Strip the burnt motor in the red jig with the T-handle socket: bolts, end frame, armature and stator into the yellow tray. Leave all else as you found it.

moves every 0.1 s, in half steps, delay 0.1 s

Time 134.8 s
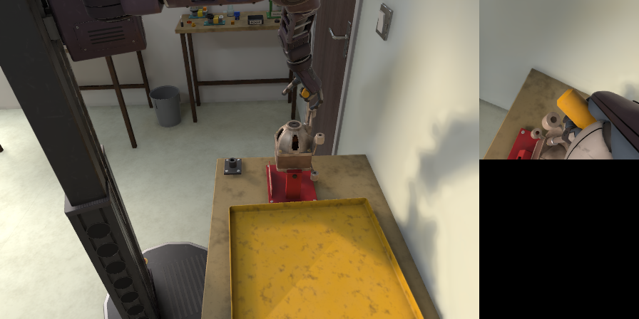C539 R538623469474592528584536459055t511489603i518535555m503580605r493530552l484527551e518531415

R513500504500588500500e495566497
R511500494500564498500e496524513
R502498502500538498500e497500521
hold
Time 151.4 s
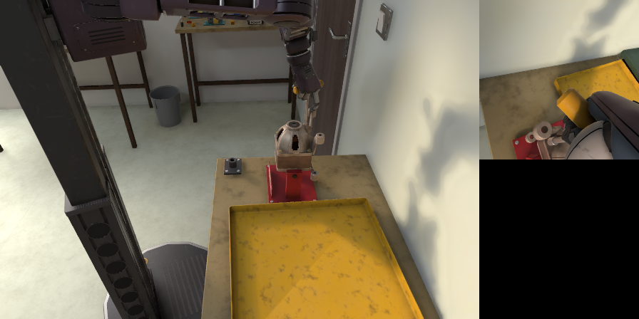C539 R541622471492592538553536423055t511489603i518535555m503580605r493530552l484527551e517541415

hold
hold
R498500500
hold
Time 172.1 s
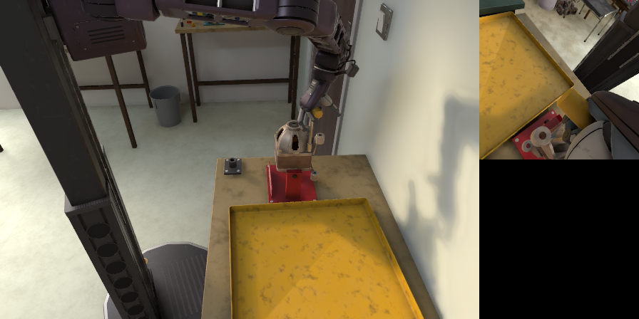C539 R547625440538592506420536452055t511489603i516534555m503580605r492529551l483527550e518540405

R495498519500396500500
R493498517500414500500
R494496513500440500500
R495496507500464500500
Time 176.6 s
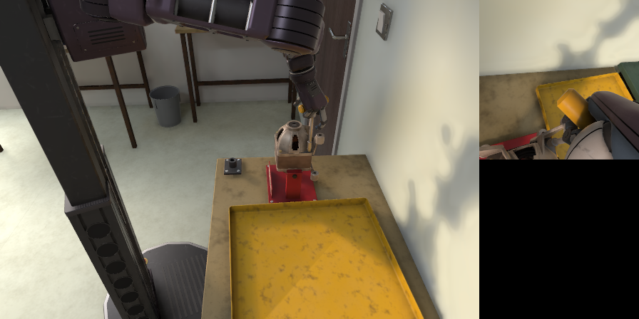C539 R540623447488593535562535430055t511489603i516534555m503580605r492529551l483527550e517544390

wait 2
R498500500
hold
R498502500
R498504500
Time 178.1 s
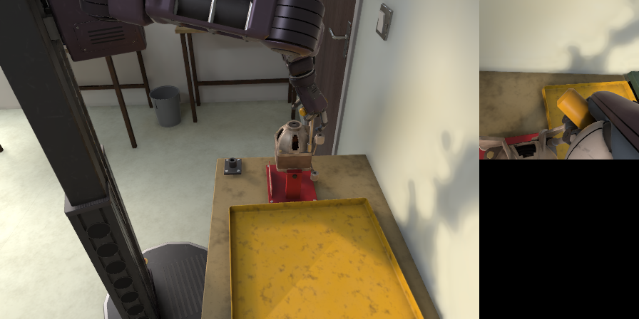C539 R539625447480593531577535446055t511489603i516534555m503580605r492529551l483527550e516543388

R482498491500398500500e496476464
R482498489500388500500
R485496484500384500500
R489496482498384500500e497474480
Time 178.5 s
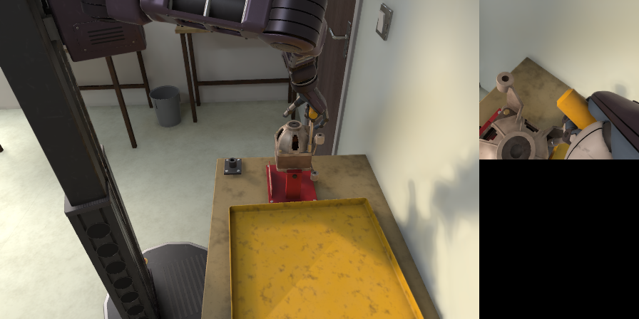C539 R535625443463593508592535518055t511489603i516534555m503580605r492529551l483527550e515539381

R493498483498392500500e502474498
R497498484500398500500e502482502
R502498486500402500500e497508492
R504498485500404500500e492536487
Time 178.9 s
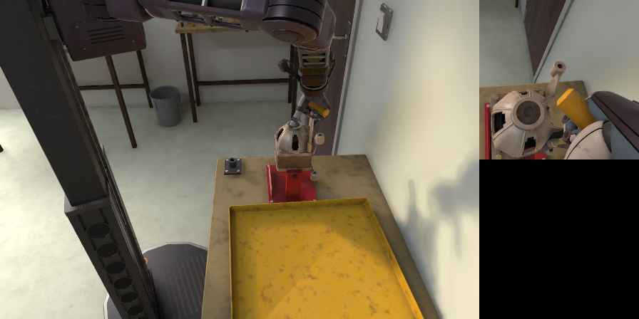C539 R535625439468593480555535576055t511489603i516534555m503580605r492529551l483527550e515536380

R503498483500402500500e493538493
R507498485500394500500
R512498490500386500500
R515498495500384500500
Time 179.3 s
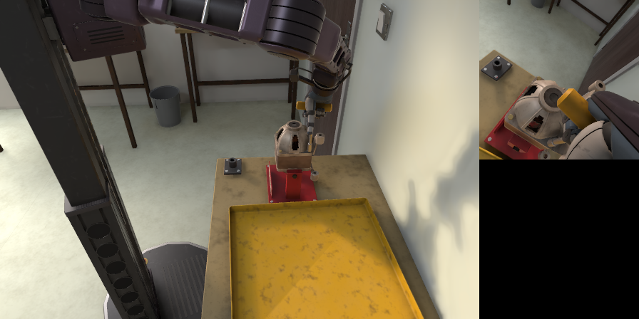C539 R538625435491593463487535593055t511489603i516534555m503580605r492529551l483527550e515544382

R516498497500382498500e511510551
R518498501500382498500e512500561
R519496505500382500500e508498557
R516498509500382500500e508492559
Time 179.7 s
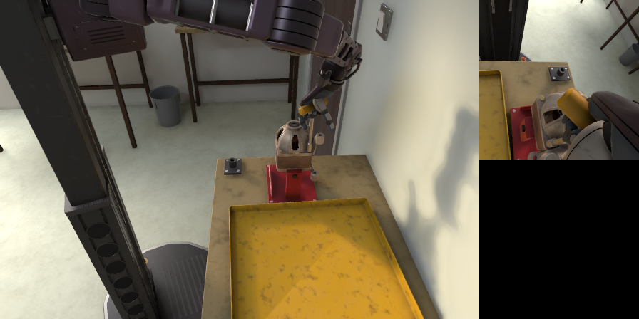C539 R543625435522593469421535551055t511489603i516534555m503580605r492529551l483527550e517545394

R514498512500380498500e510486557
R513498516500384498500e507482550
R507498519500382500500e504486538
R504496522498382500500e500486522
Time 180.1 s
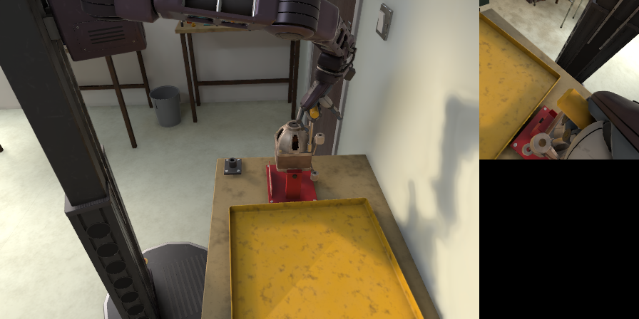C539 R547625439538593497411535472055t511489603i516534555m503580605r492529551l483527550e518542404

R500498522500386500500e502488514
R497498519500394500500e503486506
R493498517500408500500e502484498
R492496514500434500500
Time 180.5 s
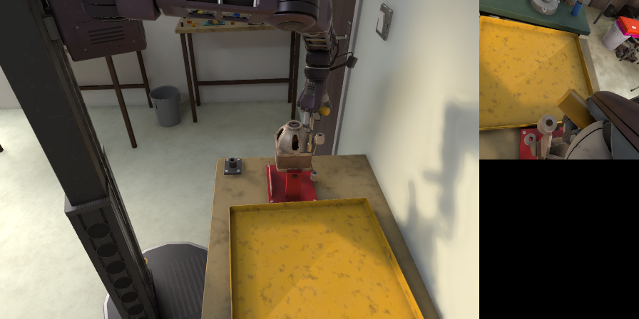C539 R546625444529593524457535417055t511489603i516534555m503580605r492529551l483527550e519539406

R493496509500458500500
R494496503500480500500
R496492501
R496490501
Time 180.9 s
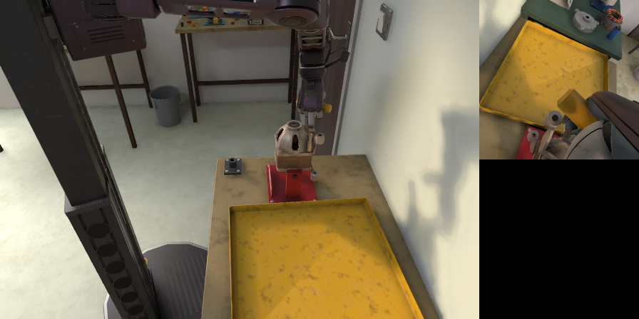C539 R546624445524593529474535410055t511489603i516534555m503580605r492529551l483527550e519537405

R496492501
R498494500
hold
hold
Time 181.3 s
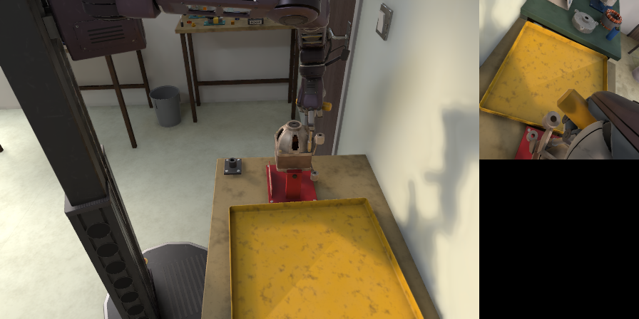C539 R546623445524593529474535410055t511489603i516534555m503580605r492529551l483527550e519537404

R498498500500502500500
R498498500500514500500
R499498496500530500500
R501498492500558500500
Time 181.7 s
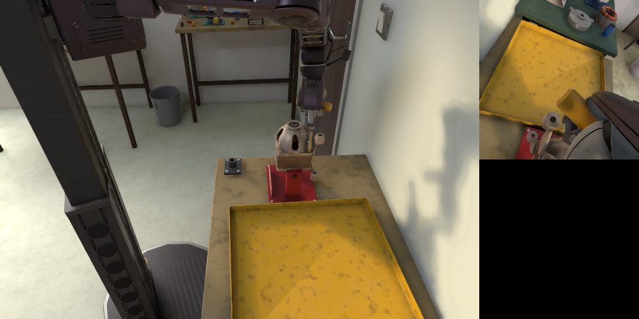C539 R546623444527593527464535414055t511489603i516534555m503580605r492529551l483527550e519537405

R502498487500582500500e499512504
R499500484500600500500e498512500
R495498483500610500500e499512492
R490498479500616500500e499510480
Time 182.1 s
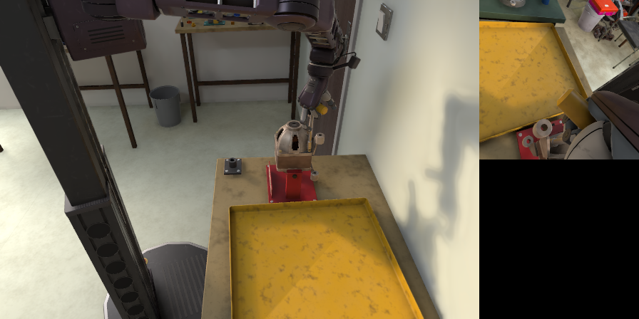C539 R547623440538593503417535457055t511489603i516534555m503580605r492529551l483527550e518540404

R488498480500616500500e499510472
R485498484500616500500e498506464
R482498489500616500500e496500456
R479498494500614500500e495496450
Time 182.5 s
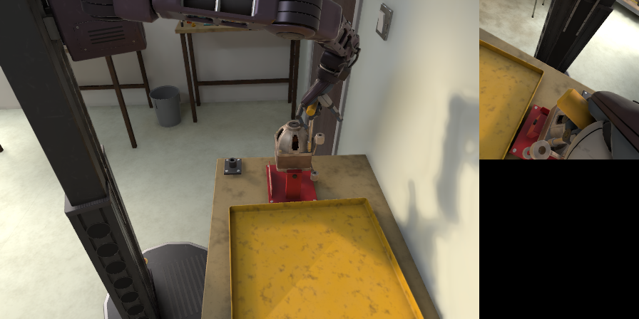C539 R544623435527593474413536535055t511489603i516534555m503580605r492529551l483527550e518541397

R477498496500616500500e495492446
R476498500500616500500e492486444
R476498504500616500500e491480447
R477498510500616500500e493476457
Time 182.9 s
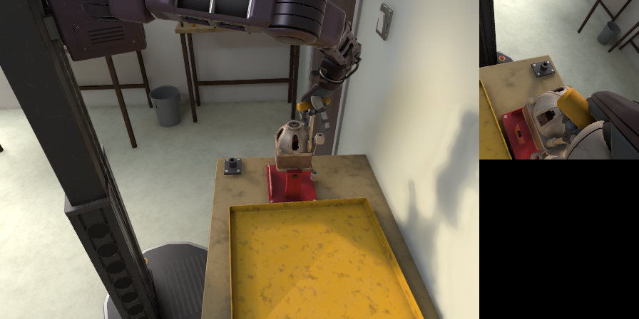C539 R539623435498592462471536589055t511489603i516534555m503580605r492529551l483527550e517538386

R480498514502614500500e491480459
R484498515502608500500e493478469
R487498517502600500500e497484484
R489498518500594500500e495504483
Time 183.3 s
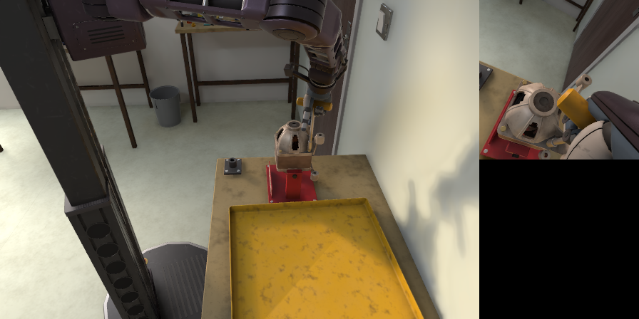C539 R535623438472593475542535584055t511489603i516534555m503580605r492529551l483527550e516534381

R491498520500598500500e487538470
R497498519500604500500e485550474
R503498518500610498500
R507500519500614498500
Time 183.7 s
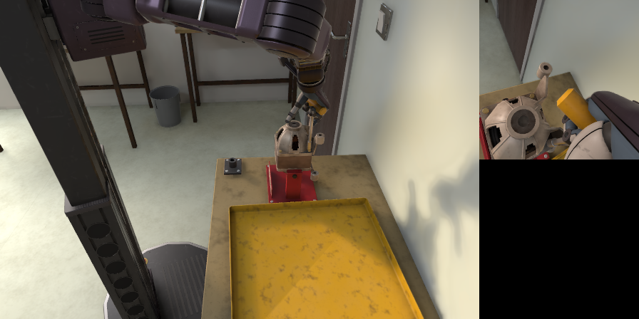C539 R534623442462593500588536532055t511489603i516534555m503580605r492529551l483527550e514542377

R510500521502616498500
R513498518502616498500e508516537
R514498512500608498500e509510539
R514498508500590500500e511498543
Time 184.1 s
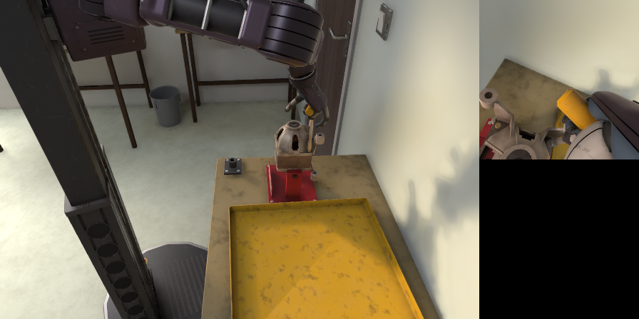C539 R538623447476593528583535457055t511489603i516534555m503580605r492529551l483527550e515546384

R507500505500564500500e510490535
R505498503500540498500e508486525
R500498502500518500500
R498496500500506500500
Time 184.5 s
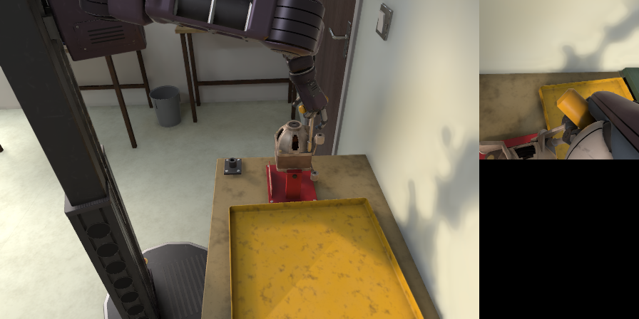C539 R540623447486593535565535432055t511489603i516534555m503580605r492529551l483527550e517544389

hold
hold
R498500502
hold
R498502502
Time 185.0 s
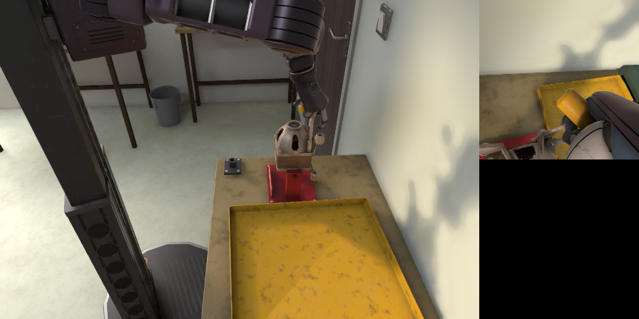C539 R540623447487593535564535432055t511489603i516534555m503580605r492529551l483527550e517544389

R498504500
R496504501
R496506501
hold
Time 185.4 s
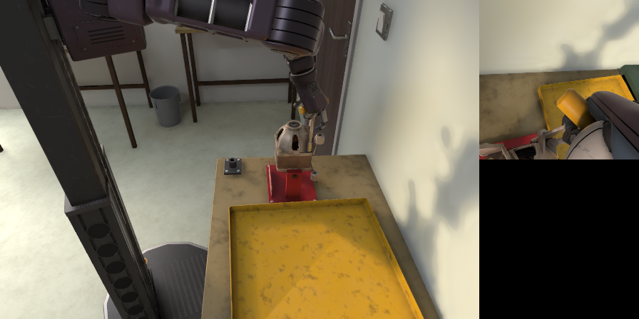C539 R540624447487593535564535432055t511489603i516534555m503580605r492529551l483527550e516545389

hold
hold
R496498501500486500500
R492498499500468500500
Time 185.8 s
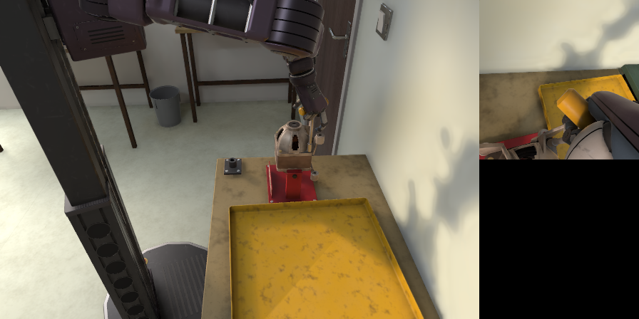C539 R540625447486593535565535433055t511489603i516534555m503580605r492529551l483527550e516545389

R487498498500442498500e498486478
R483498495500418498500e497480470
R482496491500400500500e496474466
R483496487498392500500
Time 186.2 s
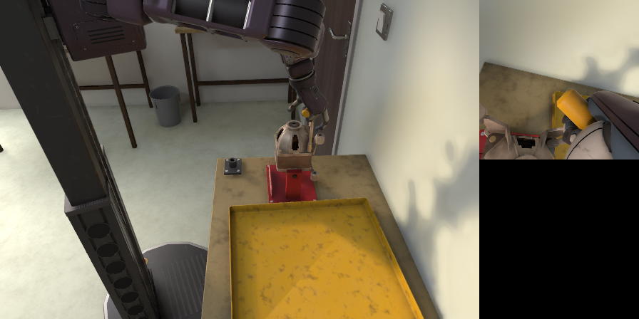C539 R537625446472593524589535471055t511489603i516534555m503580605r492529551l483527550e516541383

R485498484498386500500
R489498482500384500500
R495498483500392500500e501472494
R497498484500400500500
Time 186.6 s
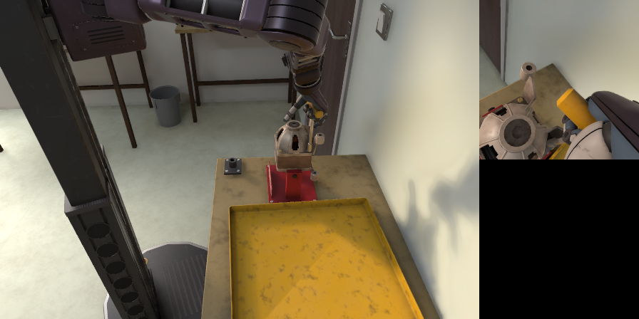C539 R534625441463593495582535546055t511489603i516534555m503580605r492529551l483527550e515536380

R502496486500404500500e500504500
R504498485500402500500e495526493
R506498485498400500500
R508498486498394500500
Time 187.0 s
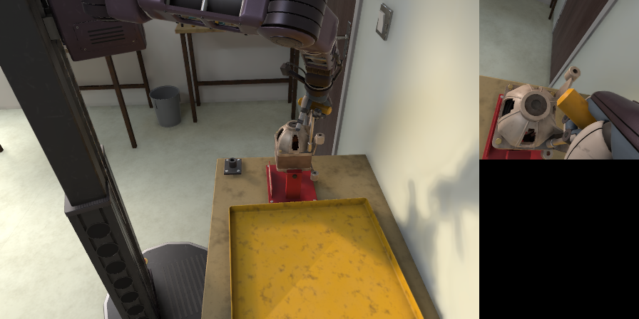C539 R536625437475593472532535588055t511489603i516534555m503580605r492529551l483527550e515540380

R512498490500386500500
R515498493500384500500
R516498497500384500500e509512551
R516498501500384500500e510500559
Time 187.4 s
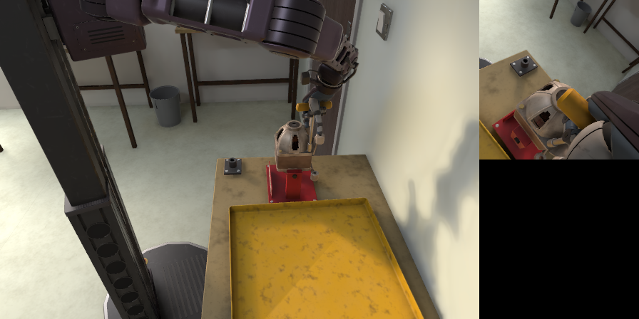C539 R540624434503593462457535583055t511489603i516534555m503580605r492529551l483527550e516544388

R519498505500382498500e511498561
R518498509500382498500e508498557
R515498514500384500500e505488554
R511496516500384500500e507480552
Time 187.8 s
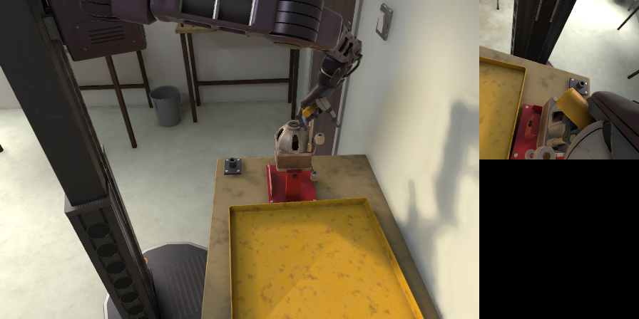C539 R545625436531593478409535521055t511489603i516534555m503580605r492529551l483527550e518543400

R507496519500384500500e504482538
R504498522500386500500e502488524
R499498520500388500500e502488514
R495498519500396500500e500482502
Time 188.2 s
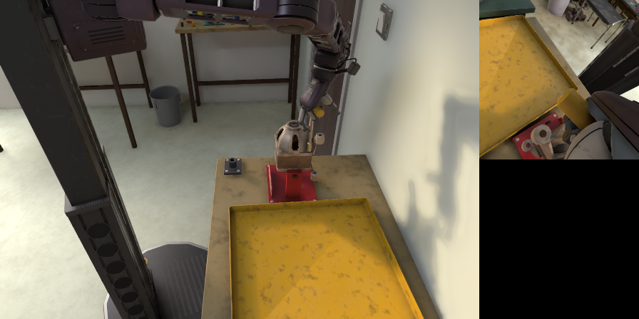C539 R547624441536593508424535445055t511489603i516534555m503580605r492529551l483527550e519540406

R493498517500412500500e502486502
R494498513500436500500e502490498
R493498507500462500500e501492496
R494494503500484500500
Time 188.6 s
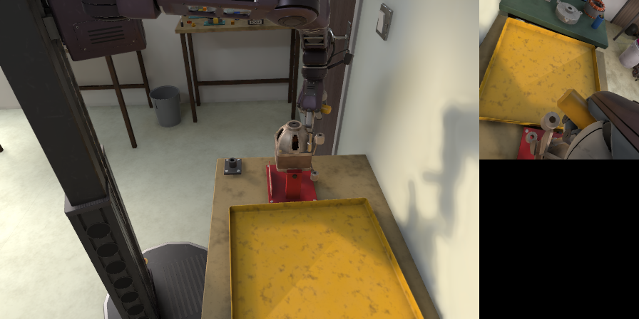C539 R546624444526593527467535412055t511489603i516534555m503580605r492529551l483527550e519537406

R496490503
R498490502
R496492501
R496494501
